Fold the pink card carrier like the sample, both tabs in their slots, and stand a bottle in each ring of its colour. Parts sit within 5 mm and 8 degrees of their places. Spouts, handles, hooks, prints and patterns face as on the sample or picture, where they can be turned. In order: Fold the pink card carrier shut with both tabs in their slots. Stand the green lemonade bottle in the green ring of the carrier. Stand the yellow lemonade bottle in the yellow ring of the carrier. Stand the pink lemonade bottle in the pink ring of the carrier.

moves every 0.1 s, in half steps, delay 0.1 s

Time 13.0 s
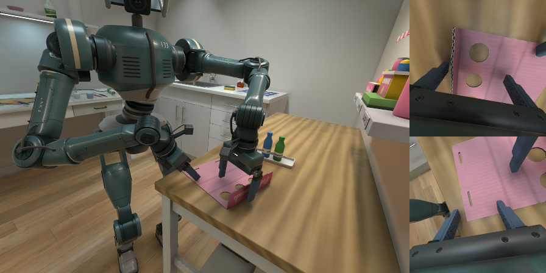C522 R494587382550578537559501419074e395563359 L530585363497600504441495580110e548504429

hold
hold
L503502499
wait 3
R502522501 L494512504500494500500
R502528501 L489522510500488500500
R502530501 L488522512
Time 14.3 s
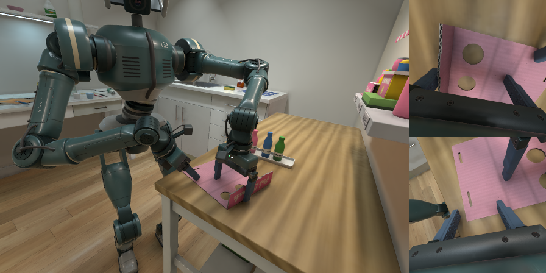C522 R494587382551578537559500419074e394563359 L527588365498600503436496577110e549505430

L494486508
L493476510
L492466512
L488456517
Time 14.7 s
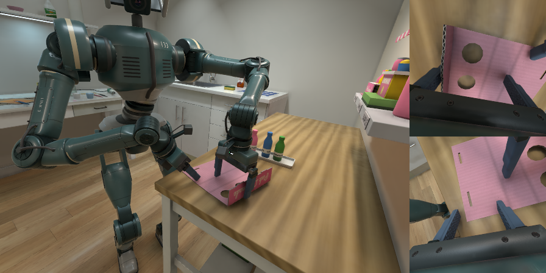C522 R494587382551578537559500419074e394563359 L527584366498600503436496576110e550503431

L485452519
L480452524
L478454529e510468518
L473456534503502503500e509464519
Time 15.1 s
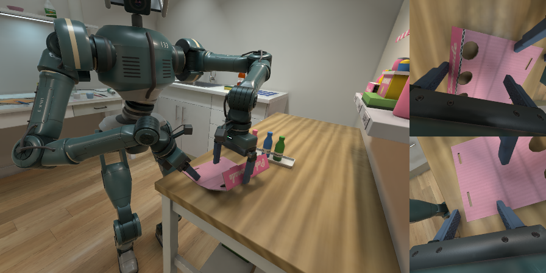C522 R494587382551578537559500419074e394563359 L524572369498600503436497576110e552495435

L471460540e510470522
L467466544
L466474546
L463482551
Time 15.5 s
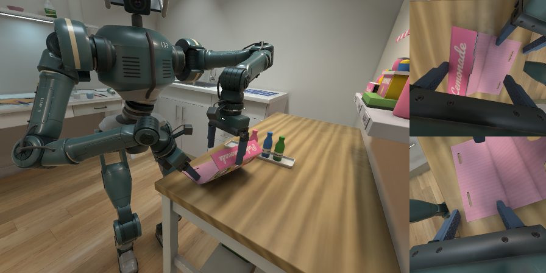C522 R494587382551578537559499419074e394563359 L518562376498600502436498577110e554489440

L463490553
L461500557
L461508557
L461520557
